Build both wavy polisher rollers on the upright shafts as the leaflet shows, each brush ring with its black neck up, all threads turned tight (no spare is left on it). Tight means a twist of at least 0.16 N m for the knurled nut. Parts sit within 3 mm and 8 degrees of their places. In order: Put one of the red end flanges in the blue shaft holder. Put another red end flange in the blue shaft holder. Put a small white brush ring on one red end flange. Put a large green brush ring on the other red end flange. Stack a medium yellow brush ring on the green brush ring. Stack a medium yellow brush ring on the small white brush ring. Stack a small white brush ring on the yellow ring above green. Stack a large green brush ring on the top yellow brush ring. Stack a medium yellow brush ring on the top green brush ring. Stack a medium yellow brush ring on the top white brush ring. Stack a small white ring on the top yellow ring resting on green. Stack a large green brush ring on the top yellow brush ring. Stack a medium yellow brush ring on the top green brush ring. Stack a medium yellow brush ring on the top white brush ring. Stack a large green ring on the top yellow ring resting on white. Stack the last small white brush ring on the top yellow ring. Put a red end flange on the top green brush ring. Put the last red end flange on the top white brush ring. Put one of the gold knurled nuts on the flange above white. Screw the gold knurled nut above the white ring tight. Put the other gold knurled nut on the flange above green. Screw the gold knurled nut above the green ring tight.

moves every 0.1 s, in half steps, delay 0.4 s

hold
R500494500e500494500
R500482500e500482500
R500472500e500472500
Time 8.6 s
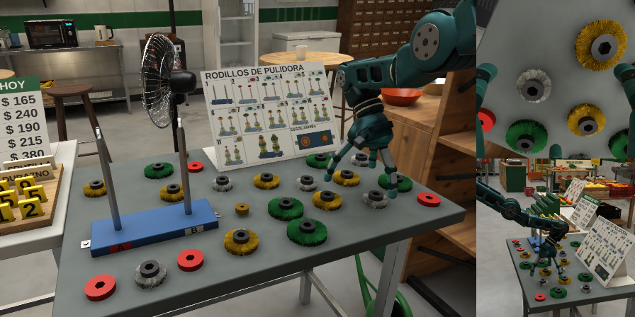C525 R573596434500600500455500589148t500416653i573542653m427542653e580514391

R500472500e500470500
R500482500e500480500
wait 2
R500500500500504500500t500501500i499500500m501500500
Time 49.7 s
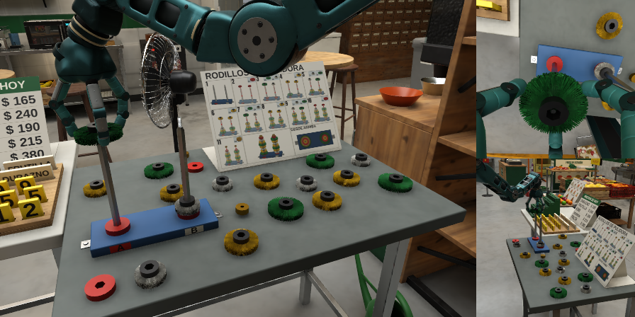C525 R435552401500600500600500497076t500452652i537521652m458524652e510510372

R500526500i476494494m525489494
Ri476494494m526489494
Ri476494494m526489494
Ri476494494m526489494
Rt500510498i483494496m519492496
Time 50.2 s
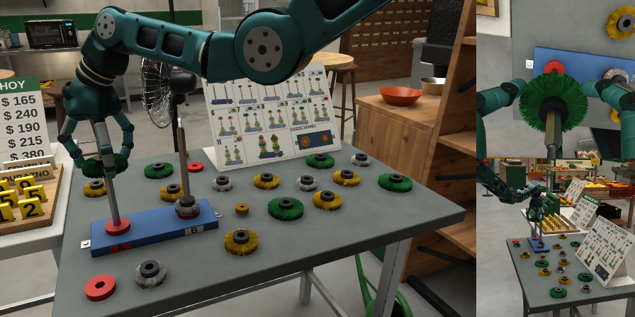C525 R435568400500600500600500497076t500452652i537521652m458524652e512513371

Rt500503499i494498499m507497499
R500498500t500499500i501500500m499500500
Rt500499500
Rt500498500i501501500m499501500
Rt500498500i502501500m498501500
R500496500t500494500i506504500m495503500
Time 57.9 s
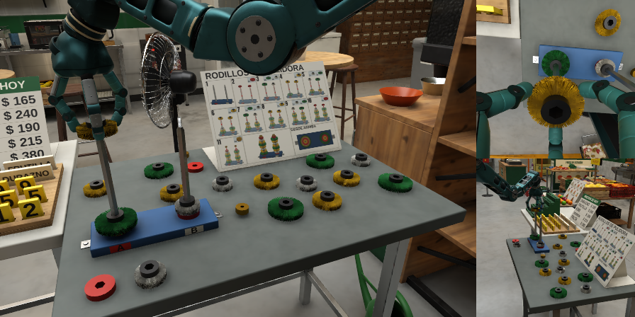C525 R434550400500600500600500492063t500461652i534520652m465520652e509510371

R500550500
R500524500
hold
R500500500
hold
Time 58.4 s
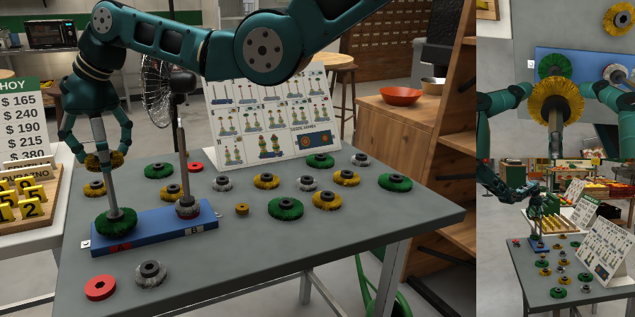C525 R434566400500600500600500492063t500461652i534520652m465520652e511513370

hold
R500498500t500512497i485491495m516490495
R500496500t500504499i495497499m505497499
Rt500499500i501500500m499500500
Rt500499500
Rt500498500i501501500m499501500
R500496500t500498500i502501500m498501500
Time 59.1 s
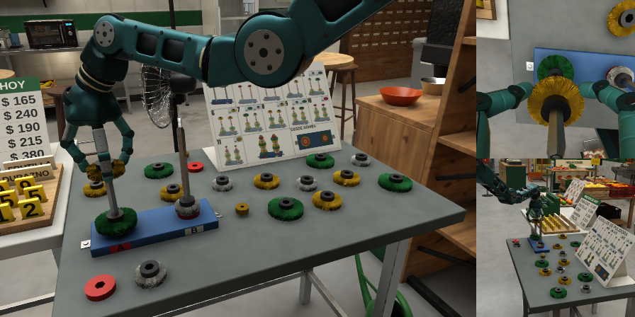C525 R434570400500600500600500492063t500461652i534520652m465520652e512513370

R500478500t500494500i505503500m495503500
R500456500t500489500i510506500m491505500
R500428500t500485500i513508500m487507500
R505408504t500488500i511506500
R531412519499506498500
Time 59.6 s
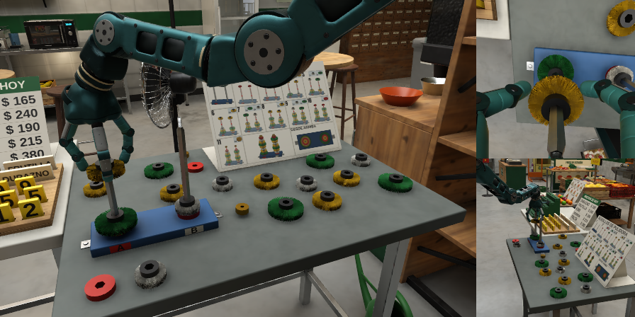C525 R434568400500600500600500492069t500457652i537521652m462522653e512513370

R563434535499514498500t500497500
R586470543499514498500
R599502547499512498500
R603526546499510498500
R602538541499508498500
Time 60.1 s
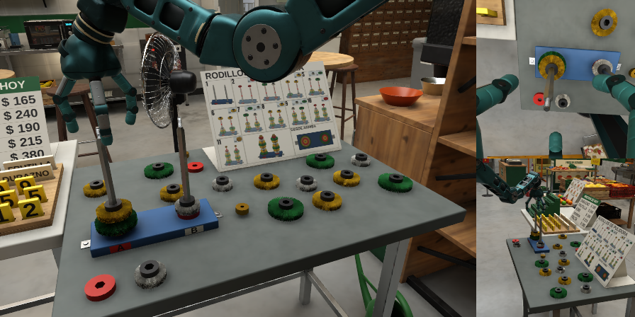C525 R438548402500600500599501489100t500442652i550529653m449529653e511512372

R600544535500506497500
R600548531500504497500
R599552529499504498500
R597554528500504500500
R598554525500506500500
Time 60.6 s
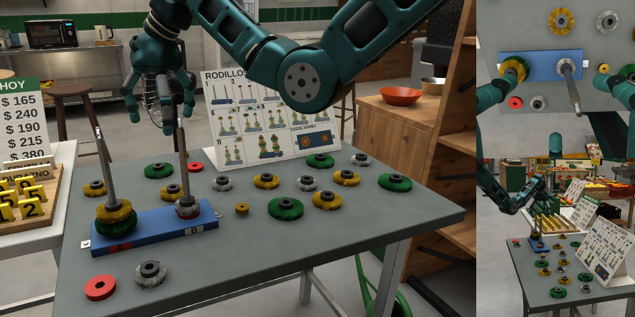C525 R465552414499600500598501479101t500441652i551529652m449529653e526524375

R597554523
R595556522500506497500
R596558519500506497500
R596558516500506500500
R596556516500508500500
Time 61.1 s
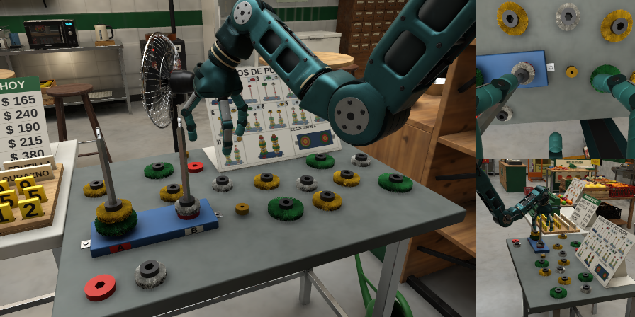C525 R491566422499600500597501475101t500441652i551529652m449529653e545535372

R598556515502508499500
R597558513502508499500
R597558511499510498500
R597556511499512498500
R593554508500510500500
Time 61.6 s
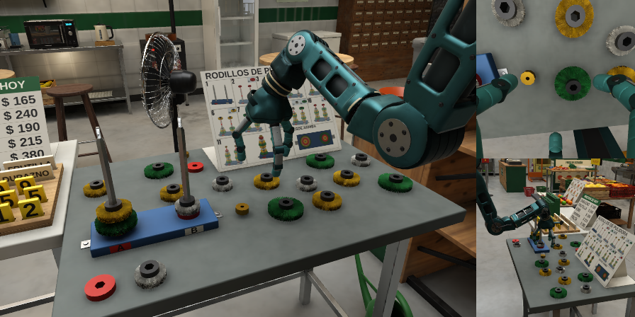C525 R514579426499600500595501470101t500441652i551529652m449529653e560541365

R586550506502510499500
R568538505502508499500
R546526501500506497500
R523512501
hold
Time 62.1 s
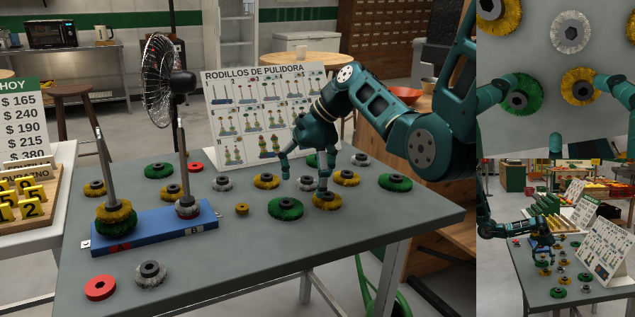C525 R540594429499600500592501462101t500441652i551529652m449529653e569544358

R500500500500500500500
hold
hold
R500518500t500504500i498499500m502499500
R500534500t500509500i493496500m507496500
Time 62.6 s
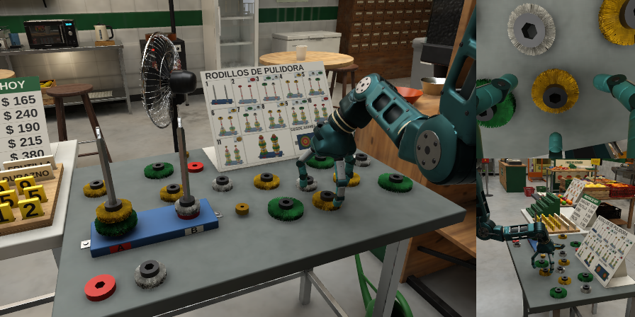C525 R551601430500600500591500458101t500441652i551529652m449529653e571544356

R498536501t500512500i490494500m510494500
R498528501t500510500i490494500m510494500
R500514500t500511500i490494500m510494500
R500504500t500511500i490494500m510494500
Rt500512500i490494500m510494500
R500496500t500511500i490494500m511494500
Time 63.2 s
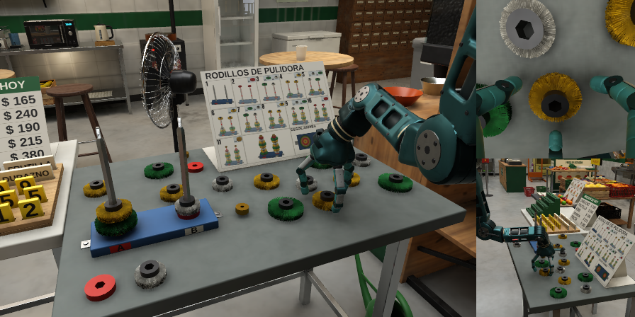C525 R551606430500600500590500457088t500449652i546526652m454526653e571544357

R500480500t500505498i493496498m507496498
R497458500t500511496i485491495m515491495
R488432497500498500500t500517494i478487491m522487491
R475414493500496500500t500517495
R457410489500494500500
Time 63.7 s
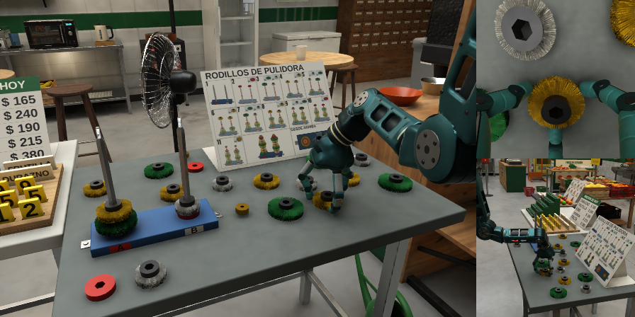C525 R551608430500600500591500458065t500461653i536521653m464521653e571544357

R441414487500492500500
R428420483497494500500
R421424484497496500500
R418428483498496501500
R417428482500496500500
